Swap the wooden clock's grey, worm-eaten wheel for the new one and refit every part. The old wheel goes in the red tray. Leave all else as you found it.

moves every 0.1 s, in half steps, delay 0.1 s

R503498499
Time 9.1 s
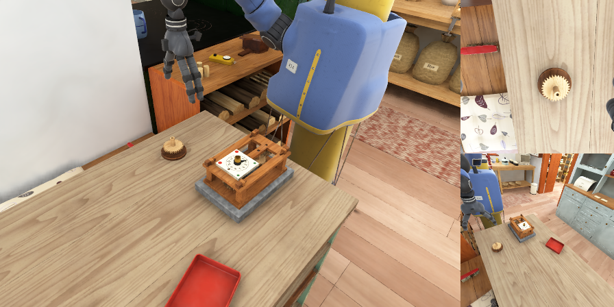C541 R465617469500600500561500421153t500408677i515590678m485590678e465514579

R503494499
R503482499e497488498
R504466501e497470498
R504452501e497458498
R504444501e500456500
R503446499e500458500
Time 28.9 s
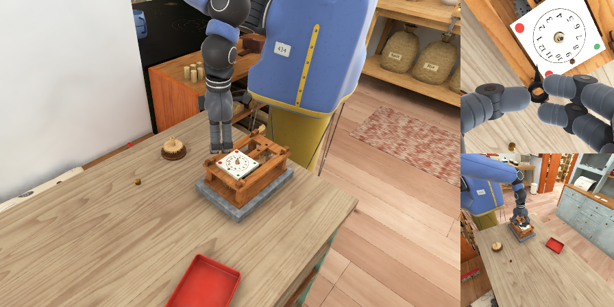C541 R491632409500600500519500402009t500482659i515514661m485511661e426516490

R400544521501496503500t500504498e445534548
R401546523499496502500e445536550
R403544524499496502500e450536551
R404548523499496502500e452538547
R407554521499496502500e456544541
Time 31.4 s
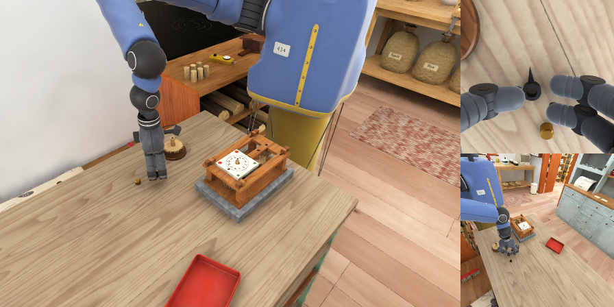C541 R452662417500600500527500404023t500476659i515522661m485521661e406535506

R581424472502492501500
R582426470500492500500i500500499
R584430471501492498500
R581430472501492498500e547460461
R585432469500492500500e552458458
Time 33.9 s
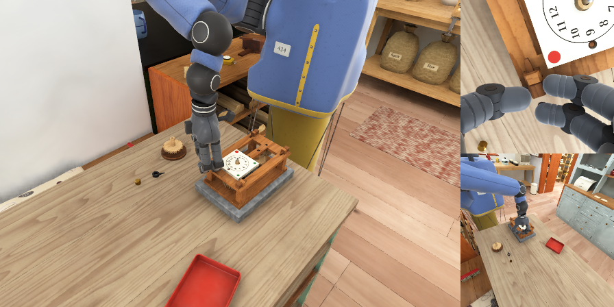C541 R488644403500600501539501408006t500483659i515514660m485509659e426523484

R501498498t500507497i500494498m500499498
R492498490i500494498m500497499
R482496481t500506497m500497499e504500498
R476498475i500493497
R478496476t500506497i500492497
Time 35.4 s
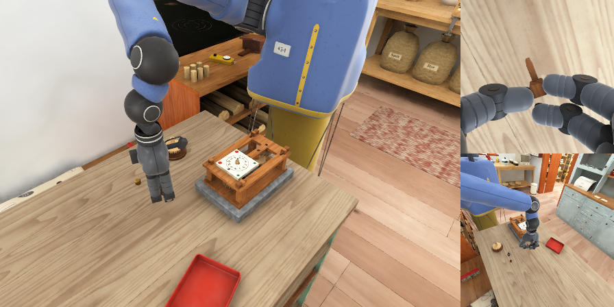C541 R453652375500600501538501407003t500485659i515514661m485506658e428530476

R416540435e515542459
R416540435i500491496m500499500e520544455
R416540438
R421542438
R435542450e514570457
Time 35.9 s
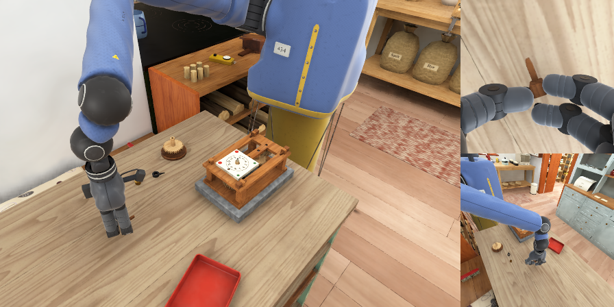C541 R431664358500600501538501407003t500485659i515514661m485505658e433541465

R454540465e508568467
R478536483
R494528494
R503514499
hold
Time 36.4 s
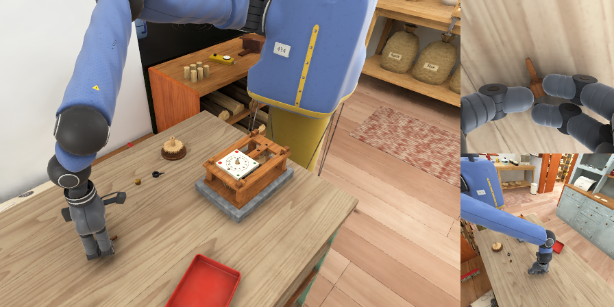C541 R426671355500600501538501407003t500485659i515514661m485505658e434551460

hold
hold
R503500502t500503499i500495498
Rt500501500i500499500
Rt500498500i500502500m500502500
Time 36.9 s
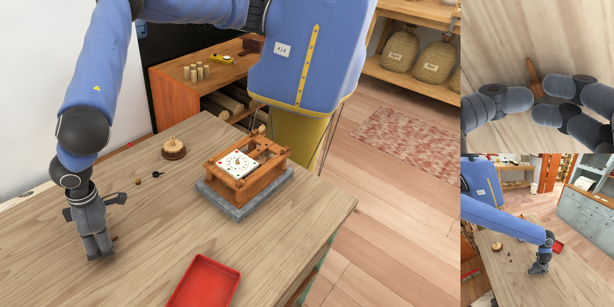C541 R426671355499600500538500407003t500485659i515514661m485505658e433551460

Rt500497500i500503500m500503500
Rt500495500i500504500m500505500
R504494501t500492500i500508500m500512501
R514472504t500494499i500506499m500513501
R529446510t500497500i500504499m500511502
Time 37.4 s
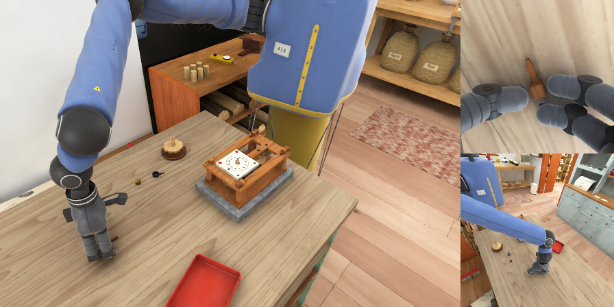C541 R427668355499600500538500407021t500477659i515522661m485517659e433550461

R554430519i500501499
R580434528m500503501
R596444532e502462516
R601454533e505466511
R605458533e507472507
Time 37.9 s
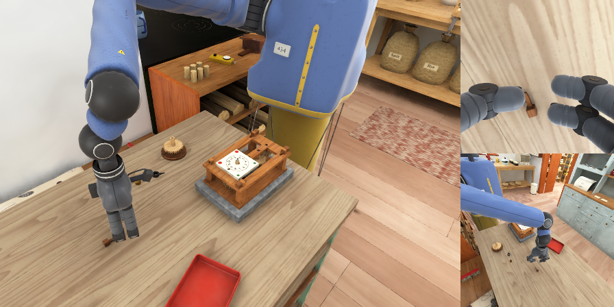C541 R446655361499600499538500407023t500477659i515522660m485521660e432538467

R608462535e508478503
R606464536e512480500
R608464535e514480497
R608464535e519476496
R609462534e534452496
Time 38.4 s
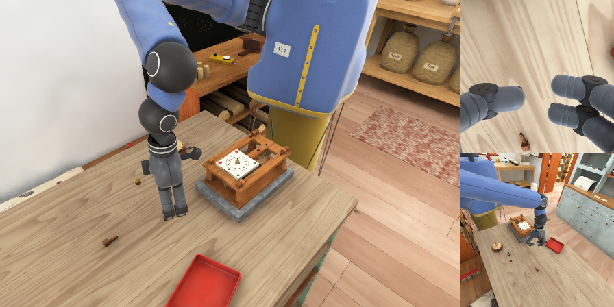C541 R474645370498600499538500407023t500477659i515522660m485521660e435530469

R607464534e538452494
R606462536e532466492
R606464536e527482489
R601466533e527484489
R587472528e525486488
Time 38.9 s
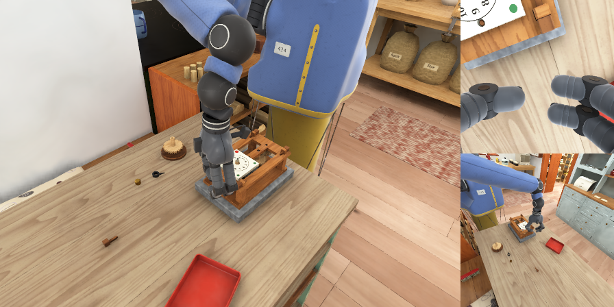C541 R501636379499600499538500407023t500477659i515522660m485521660e444520467

R567478522e521490490
R537486513501498498500
R514494504
R503498499501500498500
hold
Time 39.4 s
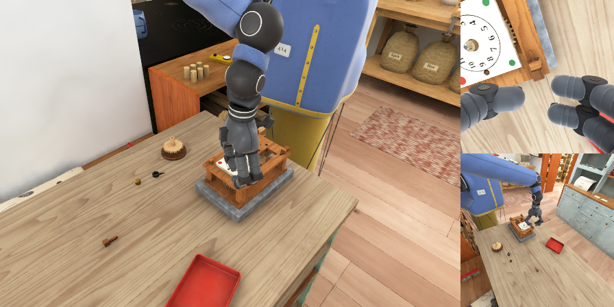C541 R510634382499600500538500408023t500477659i515522660m485521660e447518466

R503502499
R504522501
R503542502
R502548501
R502540501t500505500i500496500m500496500
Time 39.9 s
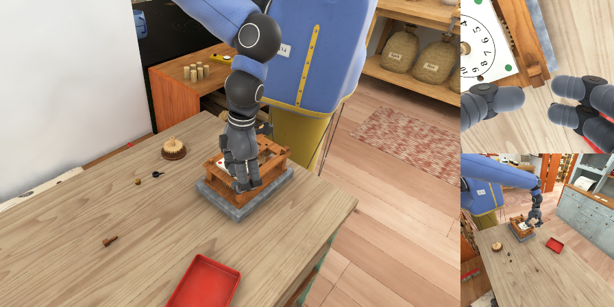C541 R510642382499600500538501408023t500477659i515522660m485521660e446523464

R504522501t500506500i500495500m500495500
R503508502i500495500
Rt500504500i500495500m500495500
R502498501t500503500i500495500m500495500
Rt500503500i500495500m500495500e503498499
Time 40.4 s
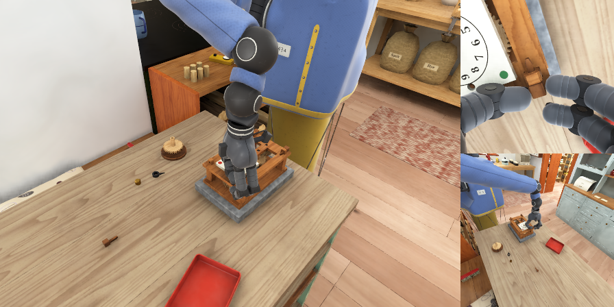C541 R510644382499600500538500408010t500484659i515516660m485515660e445525463

Rt500504499i500495500m500495500
Rt500499499i500500499m500495500
Rm500495500
Rt500501499i500498499m500500499
Rt500504498i500496499m500500499
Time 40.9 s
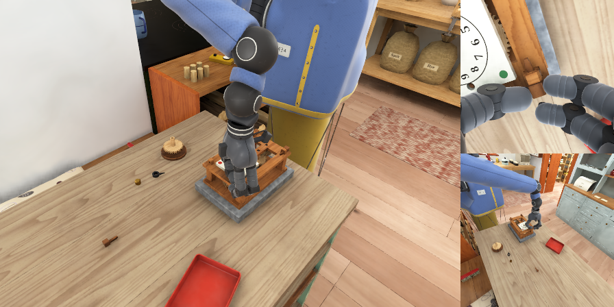C541 R510644382500600500538500408006t500484659i515514660m485509659e445524463

R503498499t500507497i500494498m500499498
R492498490m500497499
R482498481t500506497i500493497m500497499
R476498475t500506497
R479496474
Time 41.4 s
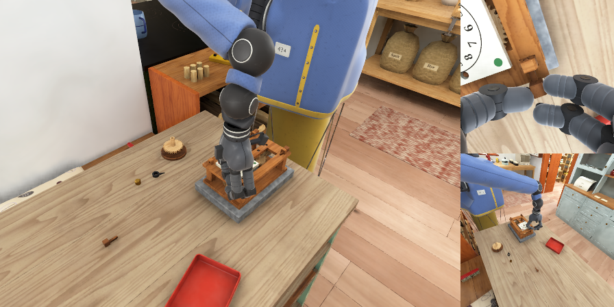C541 R506644378500600500538500408003t500485659i515515661m485506658e445525463

R484486480t500506497i500492497
R487478487
R477482485e501492503
R459494478e497500501
R439508465e493514496
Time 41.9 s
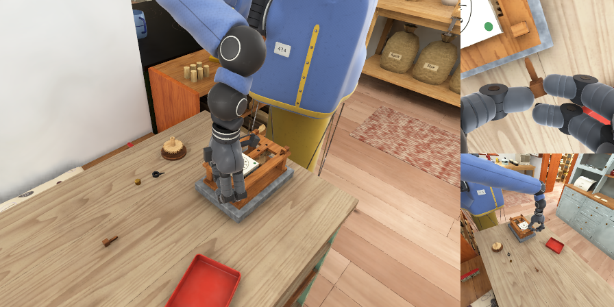C541 R498642372500600500538500408003t500485659i515515661m485506658e446524463

R423522457e491526492
R416530452500502500500e493530488
R416532452
R417530455
R417532455
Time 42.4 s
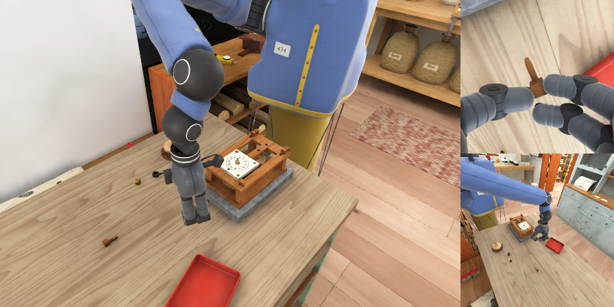C541 R477649361501600501538501407003t500485659i515515661m485506658e444531460

R418532453498502503500e505536477
R416532452e508538477
R418532453e511542472
R417534455e515546469
R420536454e520550465
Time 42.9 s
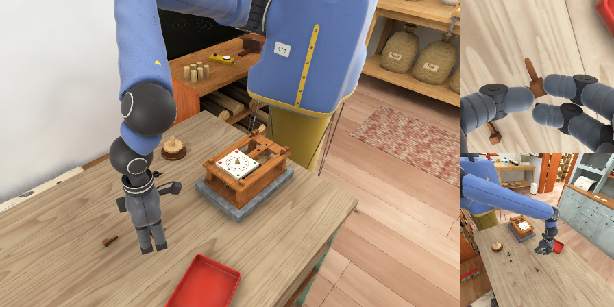C541 R452660348500600501537501407003t500485659i515515661m485506658e446540454

R423538457e524554463
R439536465
R459534475e512558474
R479532488497502501500e499556483
R495528497e495546489
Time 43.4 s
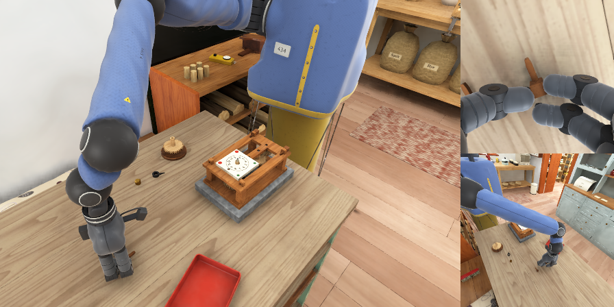C541 R440669341500600501536501407003t500485659i515515661m485506658e449553448

R502516501
hold
R503498502499500502500
Ri500491495
hold
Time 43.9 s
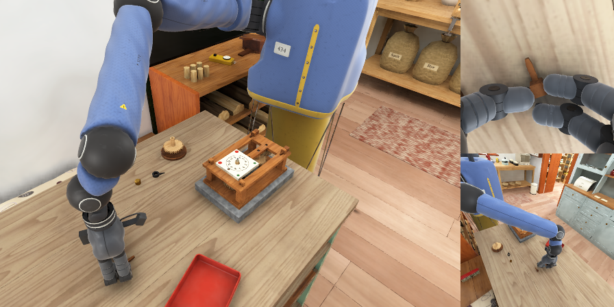C541 R440671341500600500536500407003t500485659i515515661m485506658e448555448

Rt500504498i500493497
Rt500501499i500498499
Rt500499500i500501500m500501500
R503500502t500498500i500502500m500502500
Rt500496500i500504500m500504500
R502498501t500495500i500505500m500505500
R503492502t500493499i500507499m500512501
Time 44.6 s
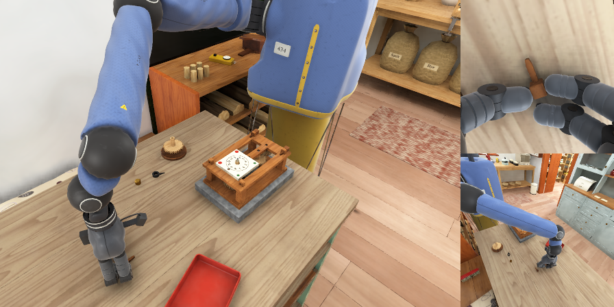C541 R440672341500600500536500407010t500482659i515518661m485509658e448555448

R508468505t500495500i500504500m500511502
R517442514t500497500i500502499m500509502
R537426527502494501500m500505501
R558424543502486501500
R576434555500482500500e482442534
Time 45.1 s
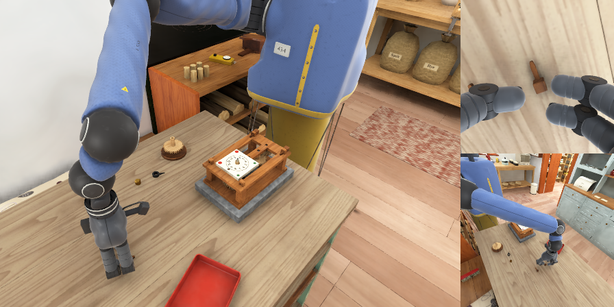C541 R445661344499600500539500408023t500477659i515522660m485521660e445544454

R581448563501482498500e483444537
R589460565503480499500
R590464567503480499500
R590468567501480498500
R588468567502482497500e492470523
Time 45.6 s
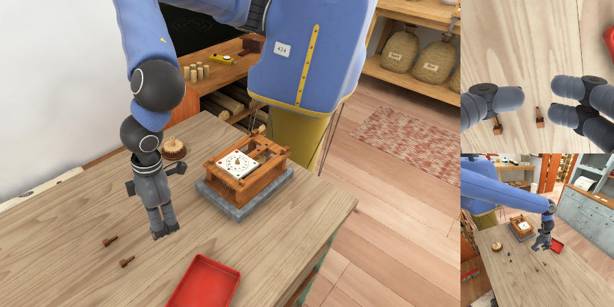C541 R467649361499600499554500416023t500477659i515522660m485522660e439531464

R589468568504482498500
R592468568503480499500
R592468568503480499500
R590470567503480499500e506474513
R590468567501480498500e510472511
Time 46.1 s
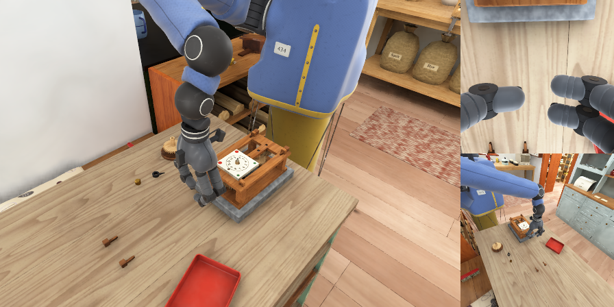C541 R489640378499600500568501427023t500477659i515522660m485522660e439522470

R592468568502480497500e511474509
R590468567504480498500e513474506
R590470567503480499500e516476501
R591468565503482499500e519476500
R592468568503482499500e522476500
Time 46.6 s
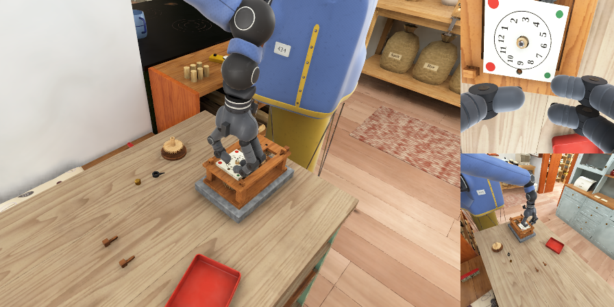C541 R512633395499600499580501440023t500477659i515522660m485522660e443513472

R590470567503480499500e523478498
R590470567501480498500e526476498
R592472568503480499500e529478493
R592480568503480499500e532484488
R588500563504482498500e530494479
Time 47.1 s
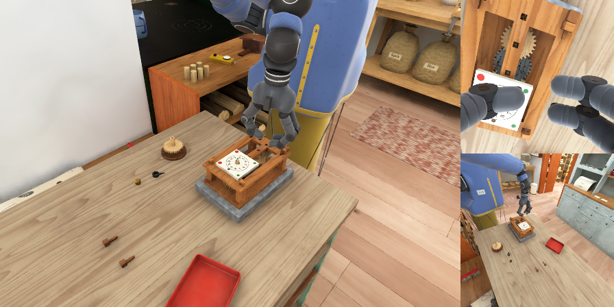C541 R538625414498600499590501457023t500477659i515522660m485522660e452506471

R580520557504486498500e529506471
R556540539501492498500e519522467
R532548521501496498500e508532469
R512532508
R505512503
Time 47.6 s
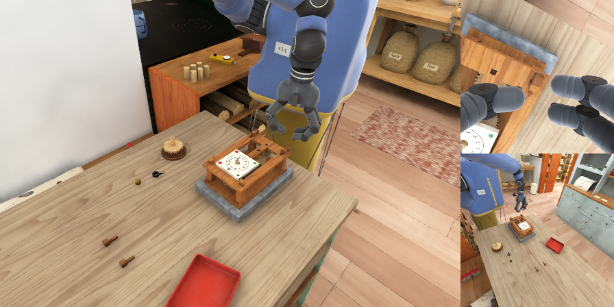C541 R550633423499600500593501464023t500477659i515522660m485522660e457509465

hold
hold
R503520502
R502544501
R502550501
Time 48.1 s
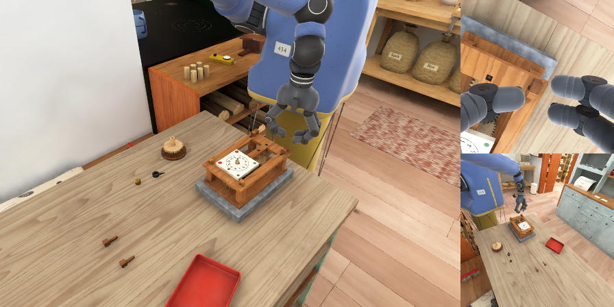C541 R550636423500600500593500464023t500477659i515522660m485522660e457513462

R503538499t500505500i500496500m500496500
R503520502t500506500i500495500m500495500
R503508502t500506500i500495500
Rt500504500i500495500m500495500
Rt500503500i500495500m500495500
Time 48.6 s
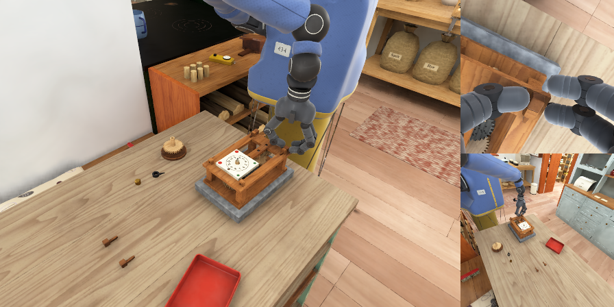C541 R550644423500600501593500464013t500482659i515517660m485517660e457517460

Rt500503500i500495500m500495500
Rt500500499i500495500m500500501
Rt500498500i500495500m500501500
Ri500495500
Rt500501500i500500499m500498499
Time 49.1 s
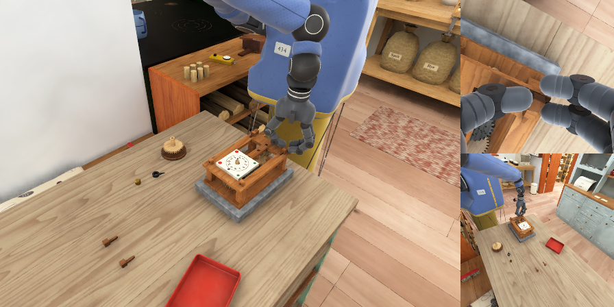C541 R550644423500600500593500464008t500483659i515509660m485515661e457517460

Rt500504498i500499499m500496498
R503498502t500504500i500498500m500496500
R513498513t500501499i500499500m500499499e504496501
R523498523t500503498i500498499m500497498e509494497
R529498529t500505497i500497498m500495497
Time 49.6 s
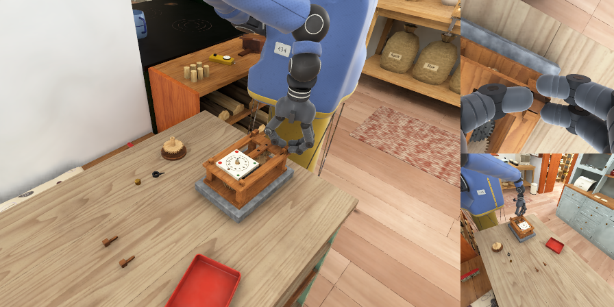C541 R552644425500600500593500464005t500484659i515508659m485514660e458516459

R527498528
R522490521t500506497i500497499m500494497
R514474512m500493497
R502450501
R487432491i500499500e482464538
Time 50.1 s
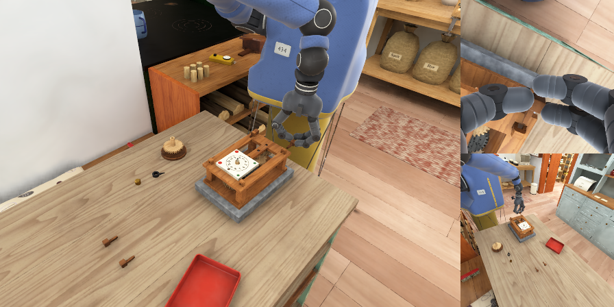C541 R556639429500600500593500464002t500485658i515504658m485515660e460513460

R460432474e468464548
R435444457e455476550
R416468442e451496542
R409494438500498500500e451510530
R408510437e457518522
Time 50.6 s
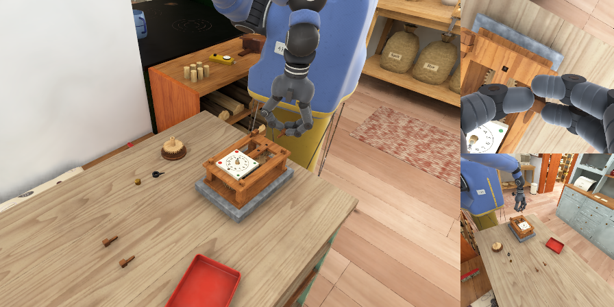C541 R541628420500600501593500464002t500485658i515504658m485515660e449508472

R408514437e462520518
R408518440e467522514
R408518440e469522511
R408516437e473520508
R409516438
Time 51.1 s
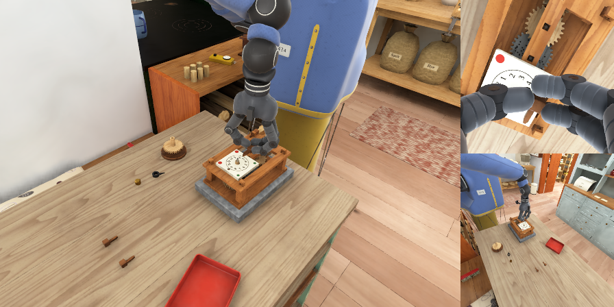C541 R513633402501600501594500465002t500485658i515504658m485515660e440513476

R409518438
R408520440
R411526439498498503500e488524492
R414536441e493524488
R424554448e492538480
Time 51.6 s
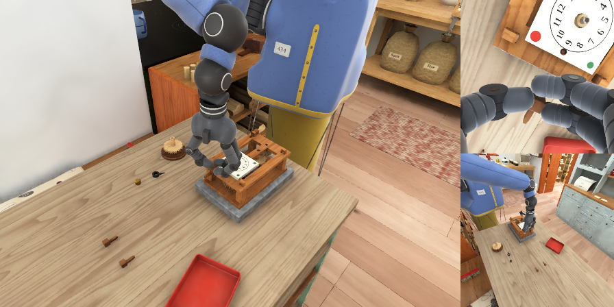C541 R490638387501600501594500465002t500485658i515504658m485515660e436519475

R436572455i500499500m500492496e488552475
R453592466e488562471
R471600479e488566471
R488590490e490558475
R498572496e494548480
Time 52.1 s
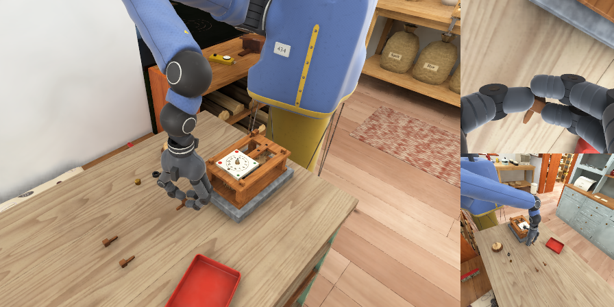C541 R476662378500600501594500465001t500485658i515503658m485515660e433533469

R504552501e495538485
R504536501e495530489
R504518501e497516493
hold
hold
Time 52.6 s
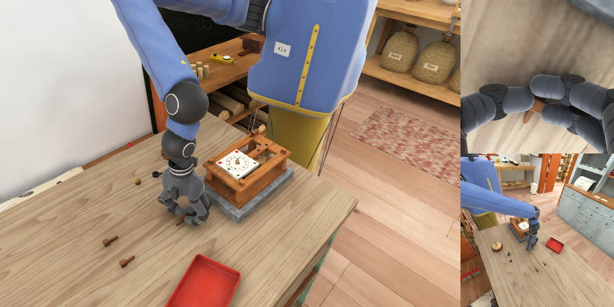C541 R476671378500600501594500465001t500485658i515503658m485515660e433538467

Rt500504498m500493497
R503500499t500501499m500498499
Rt500499500i500501500m500501500
Rt500498500i500502500m500502500
Rt500496500i500504500m500504500
R502492501t500495500i500505500m500505500
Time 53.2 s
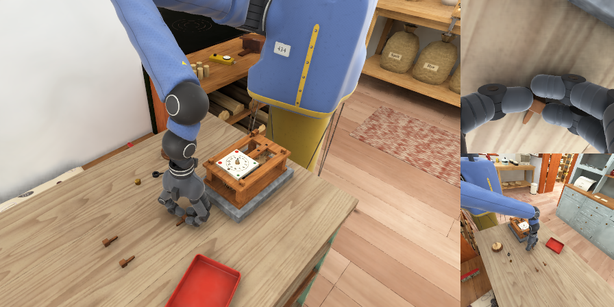C541 R476672378500600500594500465005t500483658i515505658m485517660e433538466

R502466501t500492500i500516501m500508500
R503436502t500495500i500515502m500504500
R507408507e506452520
R513394513e508442527
R523388527e507438533
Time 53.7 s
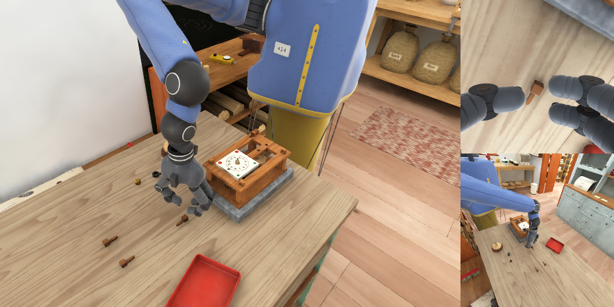C541 R477654379500600500594500465023t500477658i515520659m485522660e433528472

R536400543i500501501e503444535
R549418561e497452537
R560438576e493464536
R568460586e491474532
R573474589503502499500e491480528
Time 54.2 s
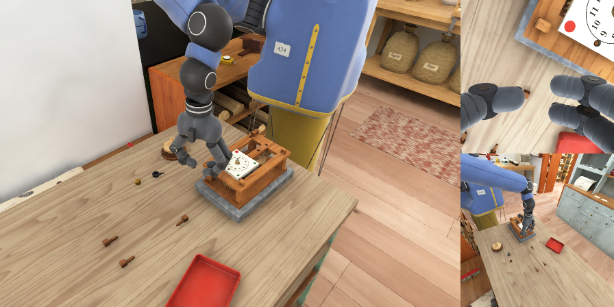C541 R490635395499600499594501465023t500476658i515521660m485522660e432515482

R575482590e493486522
R575484593e492488519
R575486593e495488516
R575486593e498488513
R575486593e502488511
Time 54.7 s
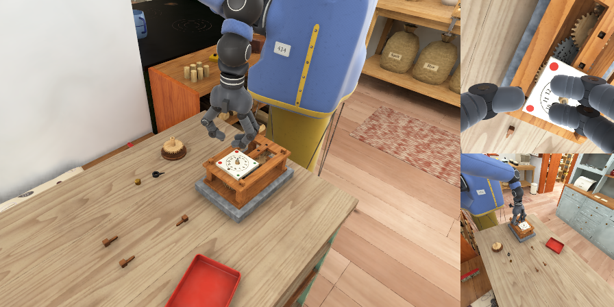C541 R508631419499600499593501464023t500476658i515521660m485522660e432510488

R575488593e504488508
R575492593e506490502
R572500588504502498500e509494494
R556516571e509502487
R540526548
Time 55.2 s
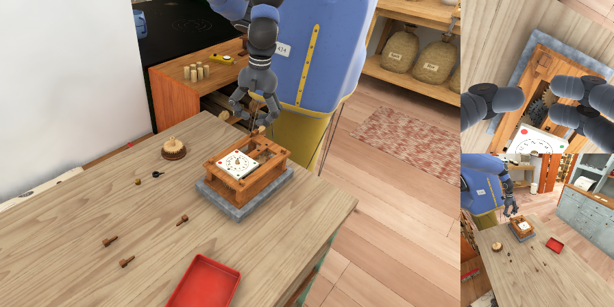C541 R527632442499600500593501464023t500477658i515521660m485522660e436506487

R522520524501500498500
hold
hold
hold
R502522501
